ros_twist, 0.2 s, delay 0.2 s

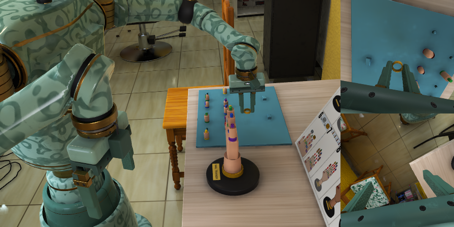R 440 -362 1045, 0 0 -100, 0 100 0, 110. L 546 299 814, 3 0 -100, -96 -26 -2, 23. Base. Camera 741 -744 1463, -36 77 -52, 93 36 -11

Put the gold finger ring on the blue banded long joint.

right_twist: {linear: {x: 0.000, y: 0.000, z: 0.000}, angular: {x: 0.00, y: 0.00, z: 0.00}}
right_gripper: {position: 0.110}
left_twist: {linear: {x: 0.004, y: -0.138, z: 0.179}, angular: {x: -0.02, y: 0.01, z: 0.02}}
left_gripper: {position: 0.001}
cmd_vel: {linear: {x: 0.000, y: 0.000}, angular: {z: 0.00}}
